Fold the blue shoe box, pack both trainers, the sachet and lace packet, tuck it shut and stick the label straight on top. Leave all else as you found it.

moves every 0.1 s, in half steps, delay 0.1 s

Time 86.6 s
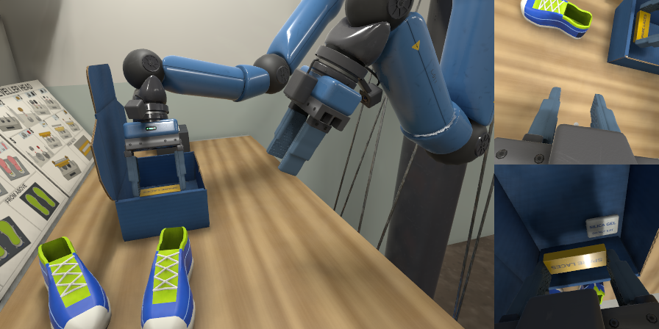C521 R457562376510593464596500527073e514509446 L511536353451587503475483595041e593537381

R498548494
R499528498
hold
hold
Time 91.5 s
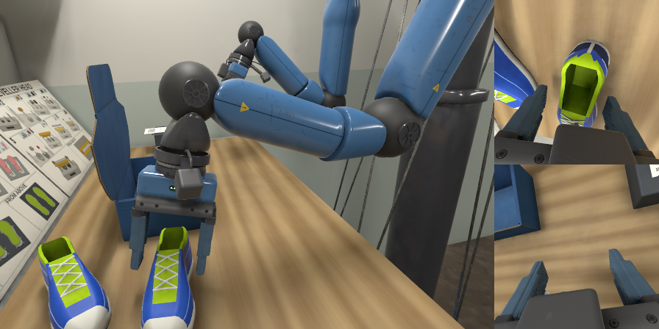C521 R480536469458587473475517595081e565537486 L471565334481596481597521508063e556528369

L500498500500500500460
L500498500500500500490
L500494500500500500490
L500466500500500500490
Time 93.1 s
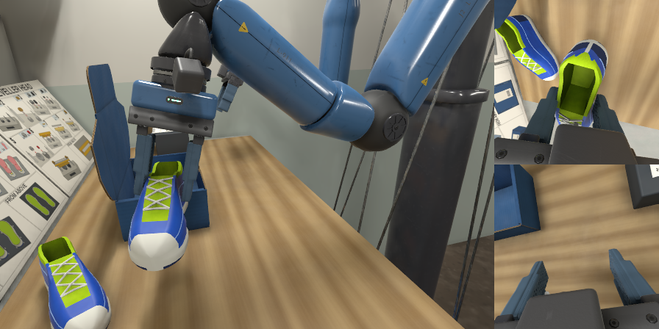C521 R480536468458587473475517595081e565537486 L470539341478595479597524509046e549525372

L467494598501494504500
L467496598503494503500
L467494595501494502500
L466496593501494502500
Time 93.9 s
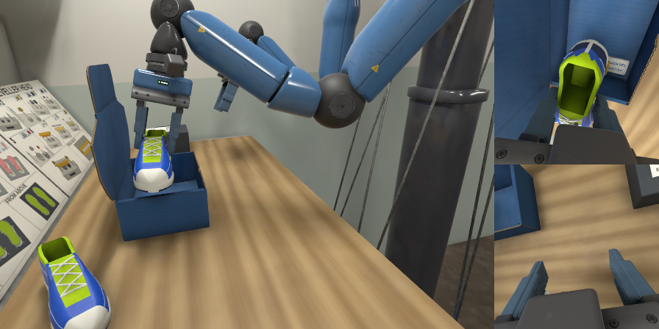C521 R480536469458587473475517595081e565537486 L455537384480595478595525520046e537517390

L466504588502492493500
L470526570
L473548546502498499500
L478564524
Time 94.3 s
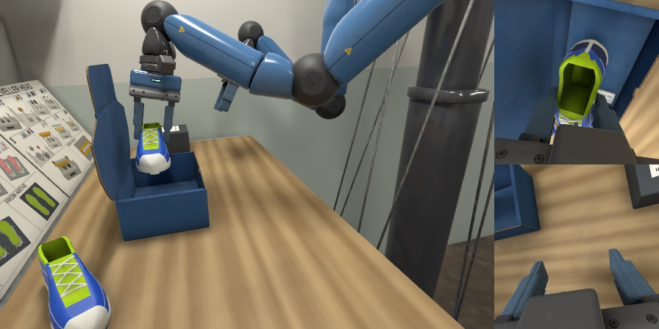C521 R480536469458587473475517595081e565537486 L448542402485596477595521524046e531510397

L482570507
L489566499
L492558496
L495552497
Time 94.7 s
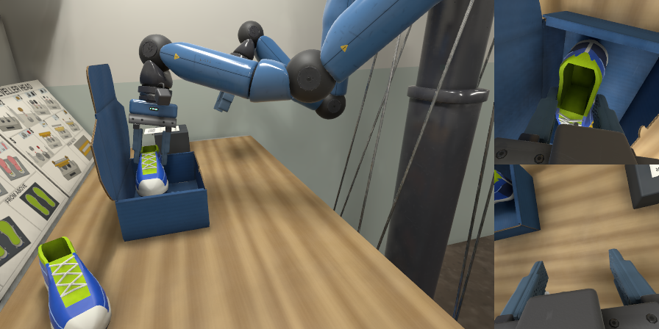C521 R480536469458587473475517595081e565537486 L445556404485596478595520525046e530509398

L496544498
L497524500
L500506500
hold
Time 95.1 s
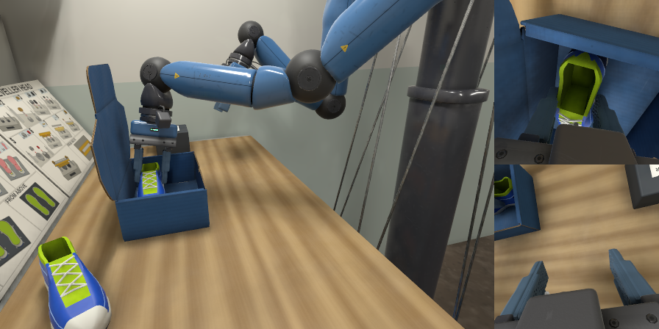C521 R480536469458587473475517595081e565537486 L444564404485596478595521525046e530509397

hold
L500498500500498500510
hold
hold
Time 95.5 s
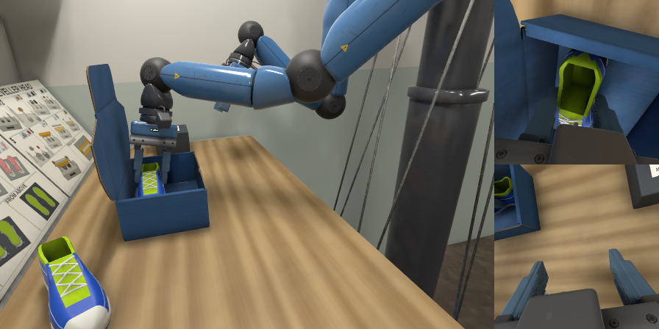C521 R480536469458587473475517595081e565537486 L444564404485596478594521526046e530509397

hold
hold
hold
L503494500
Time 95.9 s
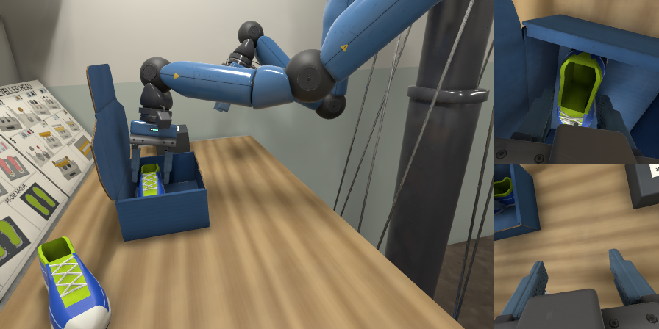C521 R480536469458587473475517595081e565537486 L444564404485596478594521526056e530509397

L503464500
L507432499
L523416494501500502500
L539420481503498500500
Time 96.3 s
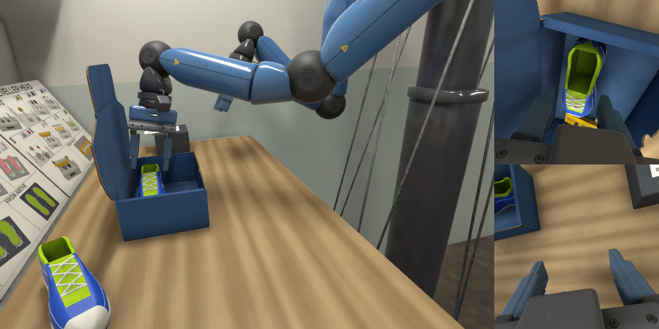C521 R479536469458587473475517595081e565537486 L446551403484596478594521525056e532511397

L546448452507494502500
L547478425511490504500
L547496409514488504500
L547502406517488504500
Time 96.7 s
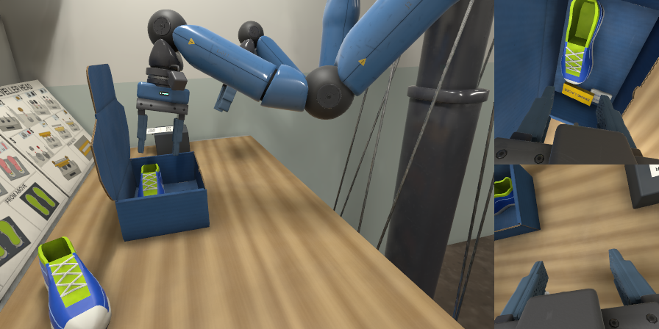C521 R480536469458587473475517595081e565537486 L456544389482597485592522533056e539519388

L548502408515488506500
L547500409514490507500
L545500410514490507500
L541500409514488507500
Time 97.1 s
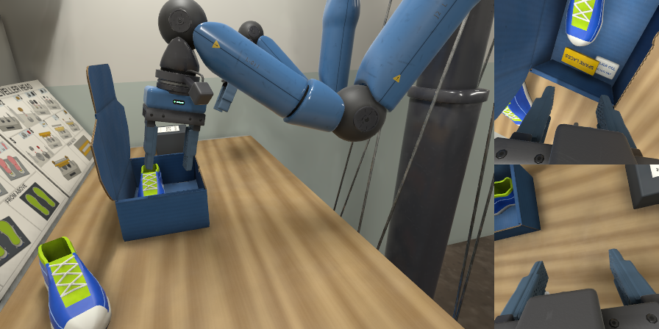C521 R480536469458587473475517595081e565537486 L466544369478597495587522543056e549525378

L521502407515486506500
L497504406517486502500
L465506412518488500500
L439508421517488502500
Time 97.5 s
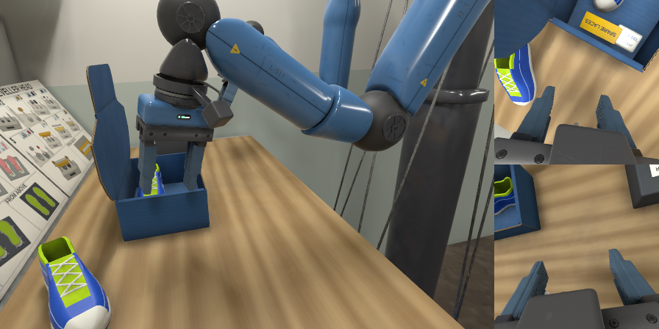C521 R480536469458587473475517595081e565537486 L466545348475597505582518554056e549524367

L427508431515488503500
L422508435514488504500
L421508436514488504500
L426506439514490504500
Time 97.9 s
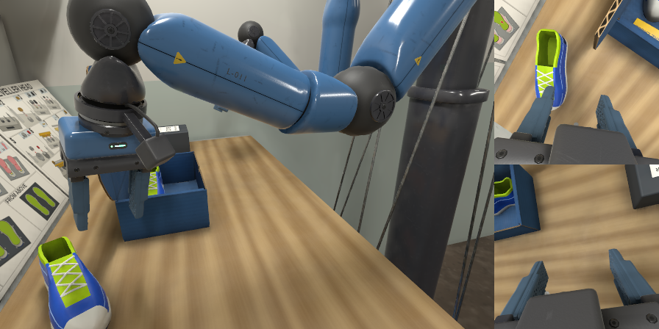C521 R480536469458587473475517595081e565537486 L449547333473595515576512564056e536511356

L454502463508494504500
hold
L498498501
hold
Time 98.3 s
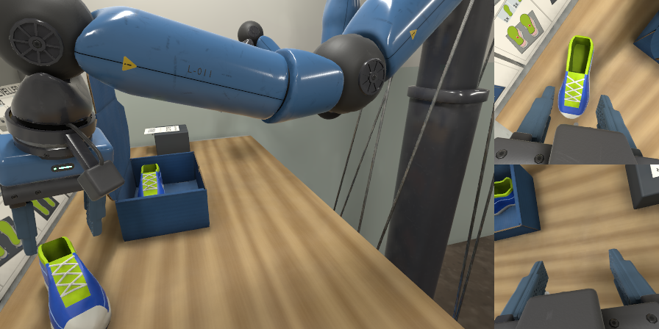C521 R480536469458587473475517595081e565537486 L443548328471594518574510566056e532505352

L500504503500500500518
L491526505
L484550508500498500500
L481562511
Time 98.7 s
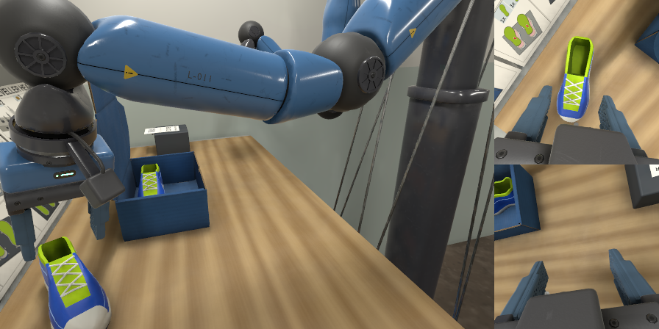C521 R480536469458587473475517595081e565537486 L442553329471594518574510566074e531505352

L481560511
L483548511
L489534509
L495518504
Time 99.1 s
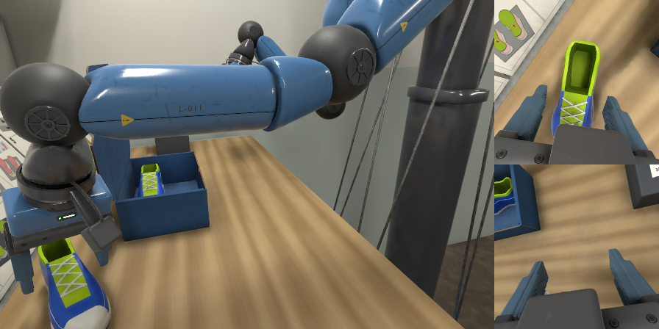C521 R480536469458587473475517595081e565537486 L438565331471594518574510567074e528502353

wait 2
L500500500500500500460
L500500500500500500460
L500498500500500500460
hold
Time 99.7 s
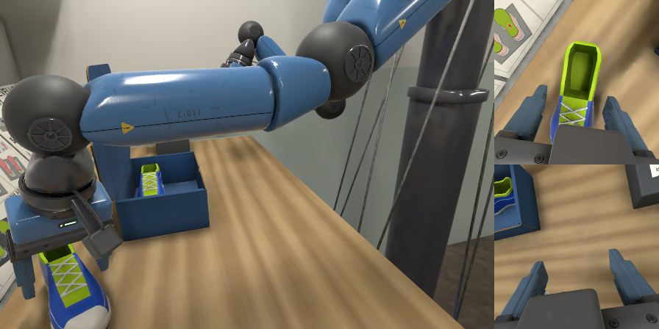C521 R480536469458587473475517595081e565537486 L438565331471594517574510566074e528502353

L500498500500500500460
L500500500500500500460
L500500500500500500490
L500500500500500500490
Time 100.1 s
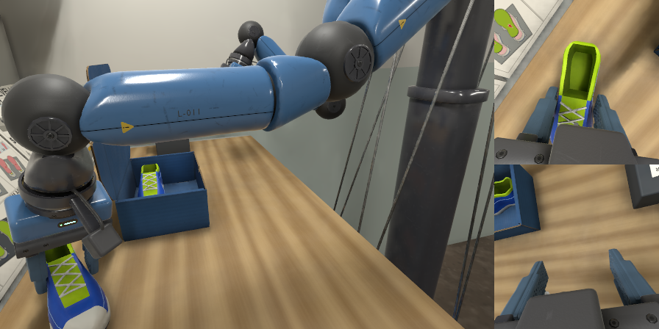C521 R480536469458587473475517595081e565537486 L438565331471594517574510566048e528502353

L500494500500500500490
L500468500
L502438499
L506420498
L507418496
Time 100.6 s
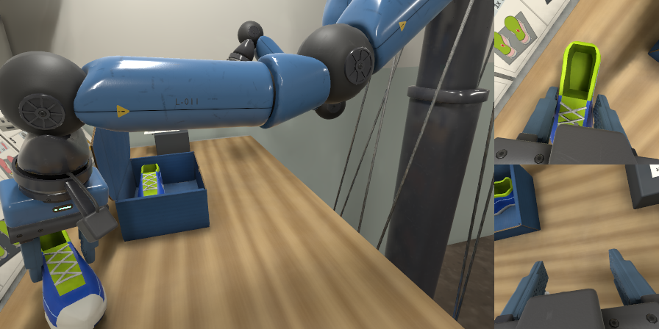C521 R479536469458587473475517595081e565537486 L438556331471594517574511567048e529503353

L509418495
L510424494
L507452496
hold
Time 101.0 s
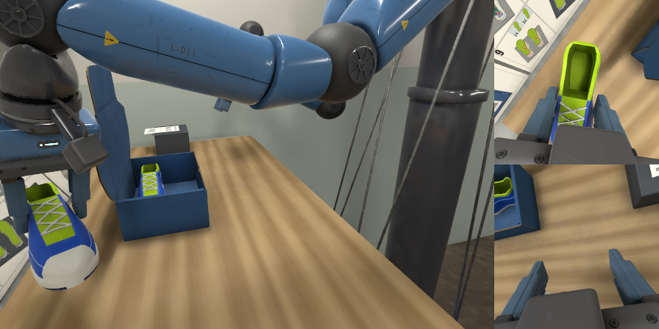C521 R480536469458587473475517595081e565537486 L440539330471594517574511567048e528502352

hold
hold
L535498526500510500500
L572498552500522500500
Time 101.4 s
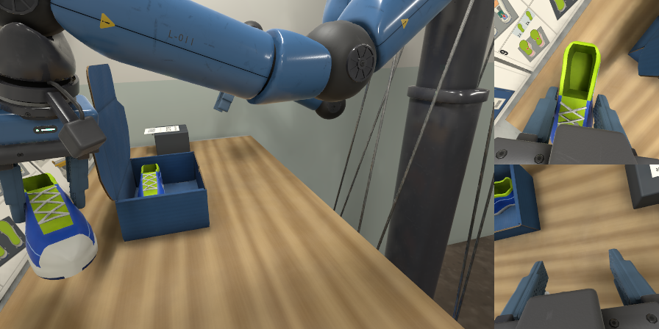C521 R479536469458587473475517595081e565537486 L443539332472594518576510564048e530504353

L587500560500526500500
L587498560500524500500
L584498563498522507500
L579500567497520515500
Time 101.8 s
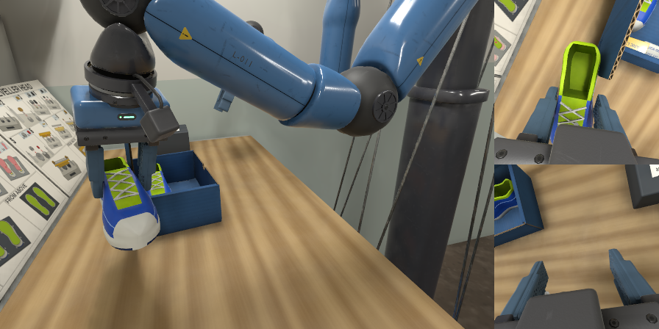C521 R480536469458587473475517595081e565537486 L461539345472594522586514550048e544519360

L561500579497518515500
L540498592499516511500
L512496599501514504500
L490496600503512497500
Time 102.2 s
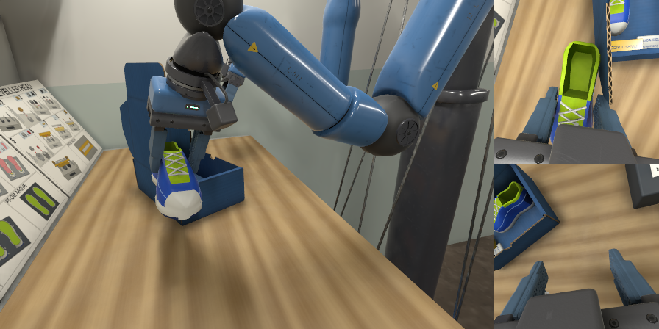C521 R480536469458587473475517595081e565537486 L471538364466591524589523539048e555527370

L477496600503510495500
L474496597503510495500
L477494597502510493500
L477492597501510492500
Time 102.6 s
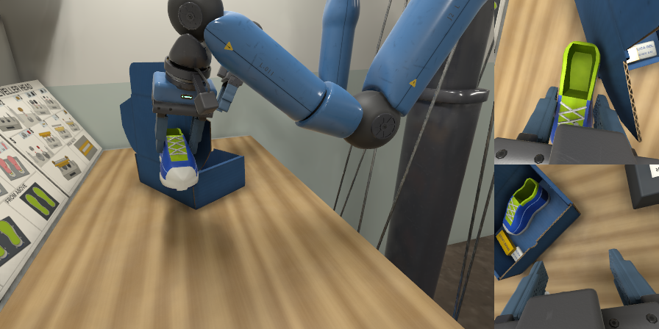C521 R479536469458587473475517595081e565537486 L465538386473592528593518532048e549525377

L478498596499510490500
L477506592499510490500
L482528572499508493500
L487552547500504497500
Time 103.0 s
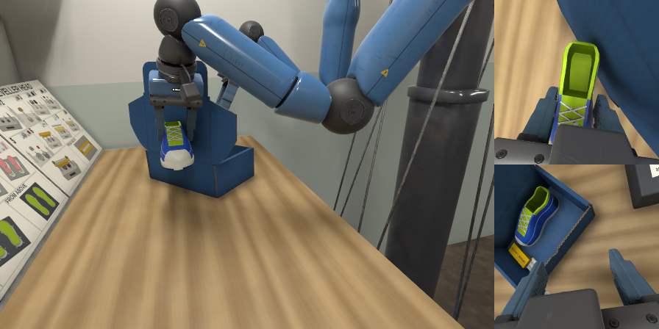C521 R480536469458587473475517595081e565537486 L460540405482594528596511526048e542521384

L493566526
L498570510
L500564503
L500558500
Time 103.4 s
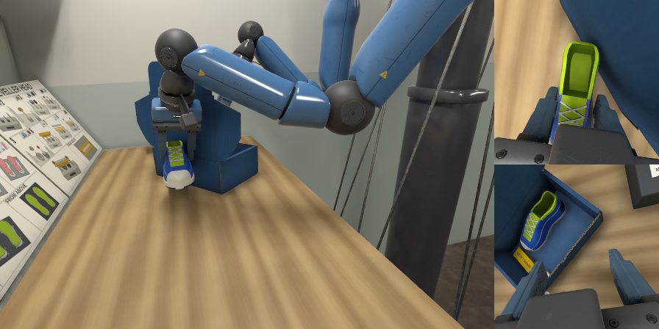C521 R480536469458587473475517595081e565537486 L459555409482594529596511525048e546523386

L500552500
L502544499
L502524499
hold
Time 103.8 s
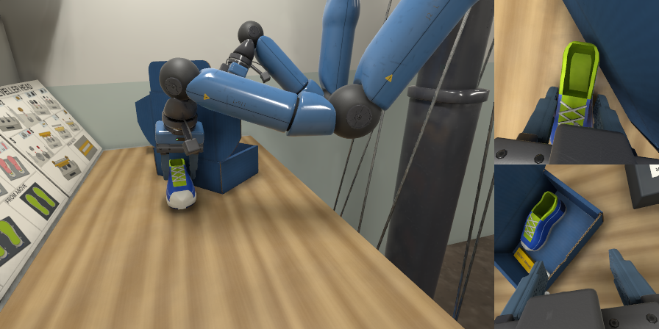C521 R480536469458587473475517595081e565537486 L459564409482594529596511525048e548524386

hold
hold
hold
R469512500505474503460 L504488473
R436524498511448507460 L508476447
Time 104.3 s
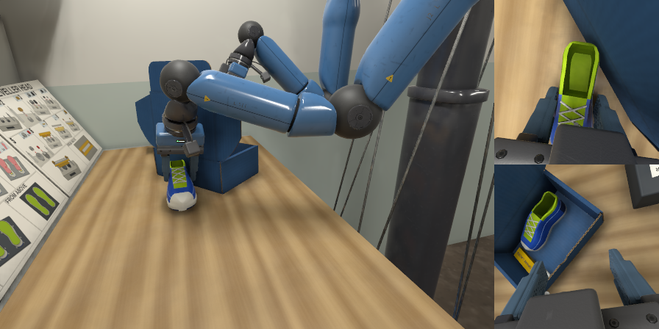C521 R477537469460587471467515593081e562537486 L459563407482594529596511525048e548525385

R423528499513440510460 L510474437
R425528497513440510500 L510472434
R428528498513440510461 L515468430498500501500
R436524501512446508500 L521464425498500504500
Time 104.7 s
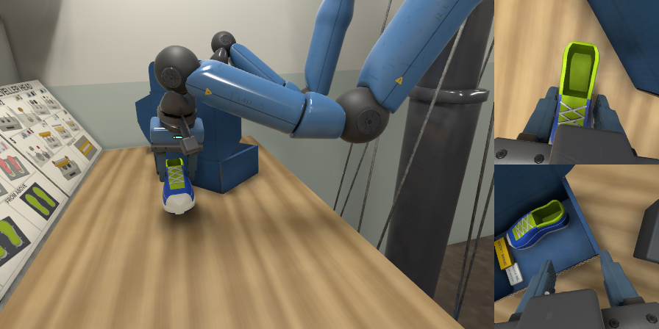C521 R458545468471588462424503565041e546535487 L462556390481594528596512525048e549525379

R462514501508466506500 L526458421498500507500
L529456419498500510500
R502498499 L532454416498500510500
L533456415498500510500
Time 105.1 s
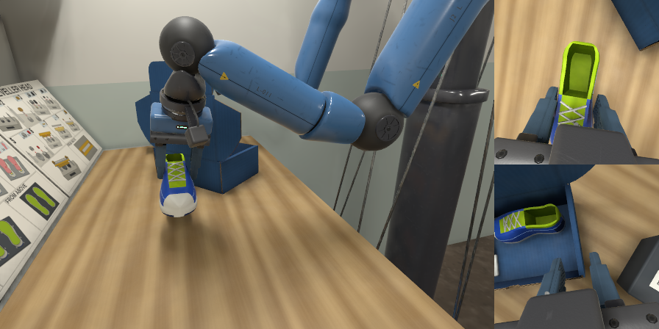C521 R455546468473588462418500557034e541533487 L469546372474593527595519525048e553527373

L533456418496500514500
L533458418496498517500
L536464418494498518500
L543472420494498518500
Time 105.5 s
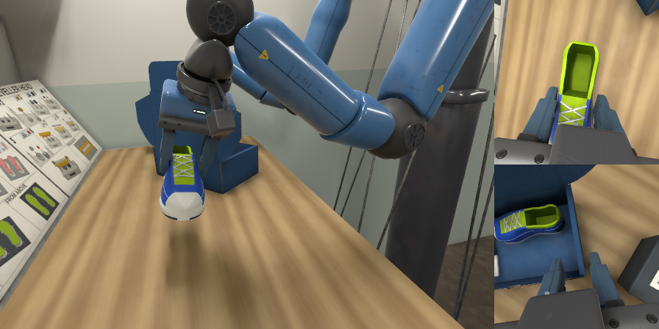C521 R455546468473588462418500557034e541533487 L476538356463590524592531525048e559529367

L551482421496498517500
L554490427496498514500
L534496456
L510498487
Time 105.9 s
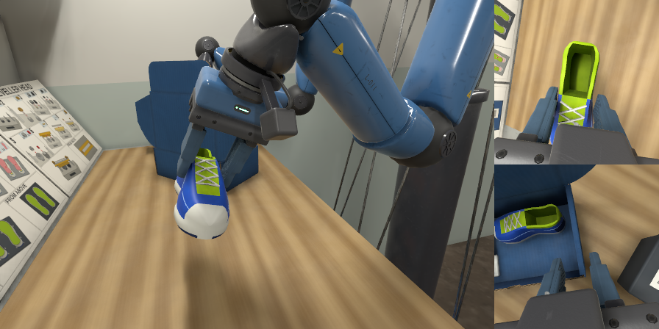C521 R455546468472588462418499557034e541533487 L486536341454586521588541525048e567531364

hold
L497500503
hold
hold
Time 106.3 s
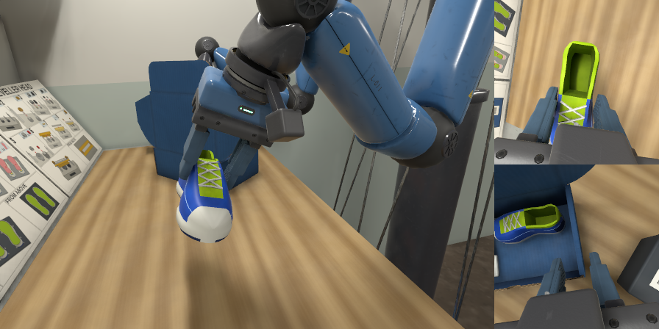C521 R455546468473588462418500557034e541533487 L485536341455587521588540525048e567531364

R494522492
R486546483
R485550482
R485544482
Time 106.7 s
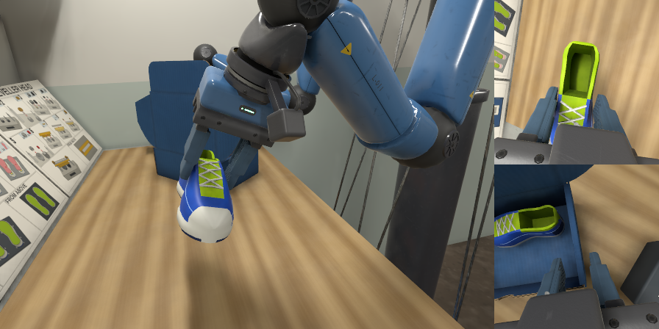C521 R453554466473588462418500557034e542534486 L485536341455587521588540525048e567531364

R487542482
R490536485
R495520491
hold
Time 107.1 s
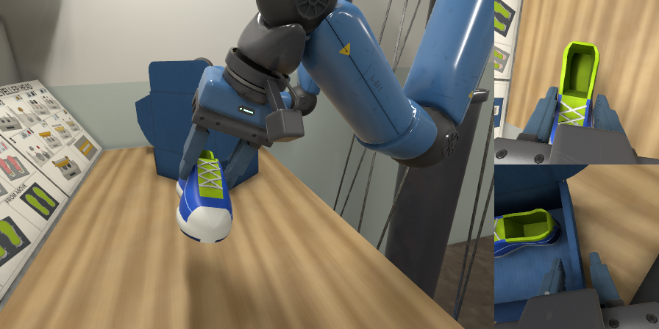C521 R450561462473588462418500557034e542534485 L485536341455587521588540525048e567531364

R500500500
hold
R500500500502500499466
hold
hold
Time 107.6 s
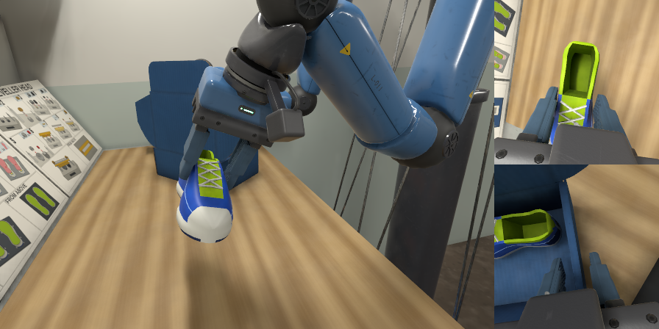C521 R450561462473589462418500558034e542534485 L485536341455587521588540525048e567531364

hold
hold
hold
R500498497498502501500
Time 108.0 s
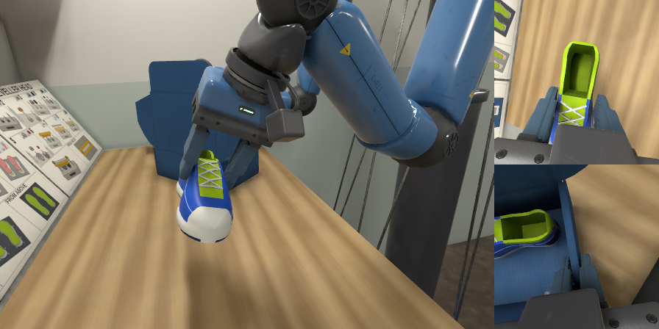C521 R450561462473589462418500558013e542534485 L485536341455587521588540525048e567531364

R500498484498512501500
R499498467500522500500
R499500452500532500500
R501500442500536500500
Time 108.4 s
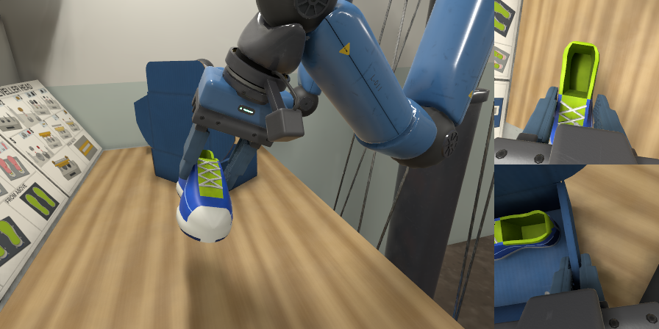C521 R450561457469589466426500567013e545534483 L485536341455587521588540525048e567531364

R503500441500536500500
R501500442498536501500
R504500442498534501500
R504500442500532500500
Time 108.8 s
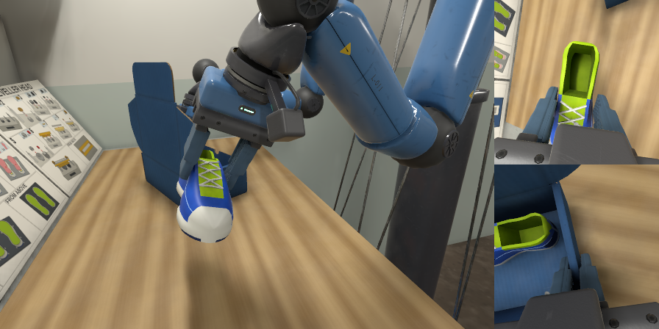C521 R450561444460588476447499585013e547535479 L485536341455587521588540525048e567531364

R504500442499532498500
R505500444499530498500
R504500452500522500500
R503500466500516500500
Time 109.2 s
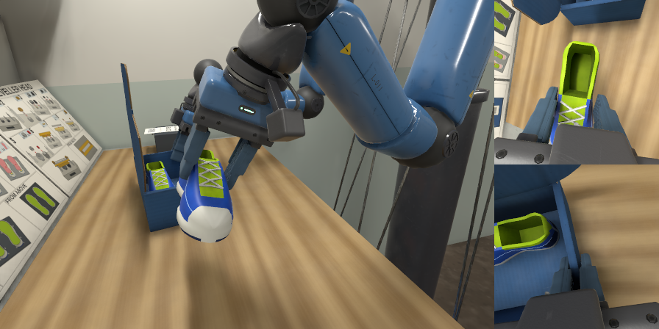C521 R451561432456589486469500595013e545534474 L485536341455587521588540525048e567531364

R503500482
R501500494498502501500
hold
hold
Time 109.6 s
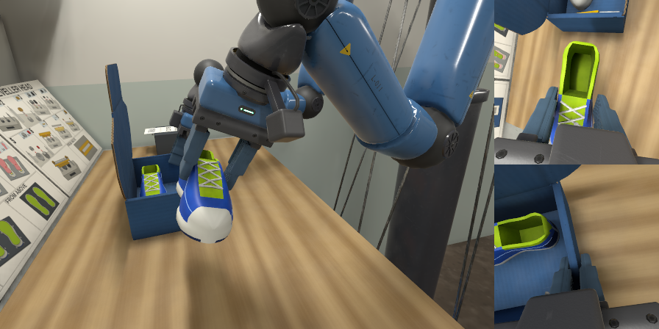C521 R451561428455588488474500597013e544534473 L485536341455587521588540525048e567531364

R500500500500500500521
hold
hold
hold
hold
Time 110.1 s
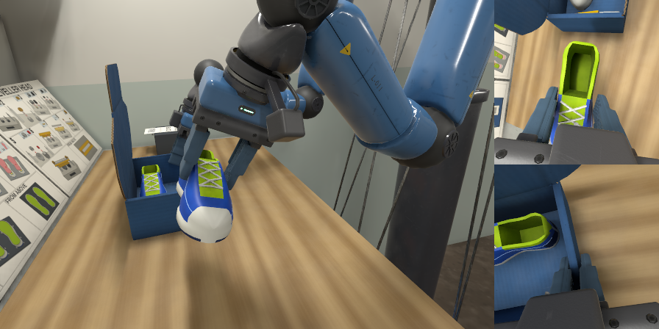C521 R451562428455588488474500597033e544534473 L485536341455587521588540525048e567531364

hold
R504492502
R518458506
R527422511500492500500 L498498507
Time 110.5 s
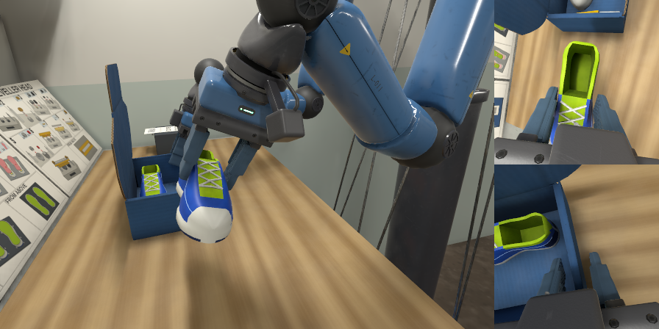C521 R453558429455588488474500597034e545534473 L485536341455587521588540525048e567531364

R500410516498468504500 L488498541500498497500
R463412518497444505500 L474500579501498494500
R439420520495432504500 L464500598502498493500
R427424519494428505500 L461502600504498492500
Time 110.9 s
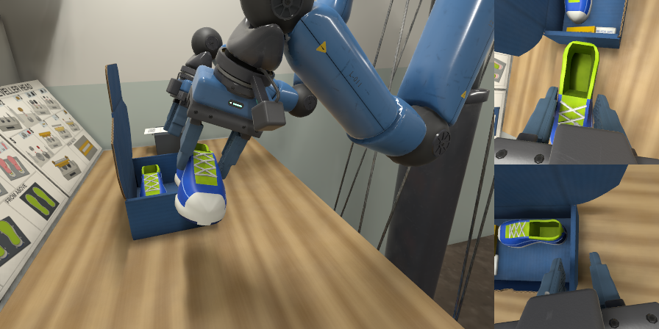C521 R448538432460586470441501580034e534530474 L481536355457588521589537527048e564531369

R429426518495426507500 L463502596505498491500
R433424517496426508500 L466500593505498491500
R436424520495426507500 L469498594505500491500
R441428520495432507500 L467498595507500489500
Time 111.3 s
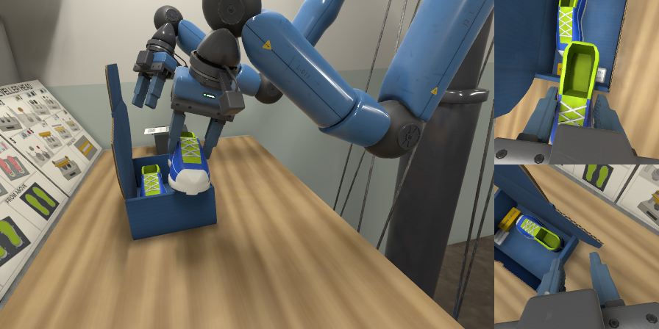C521 R432522436480583448406499535034e510517477 L472536377464590523591529529048e558529375

R465454514497458505500 L466498596505498488500
L466500596504500486500
L469502594504500486500
R502498499500500500500 L469508588503500485500
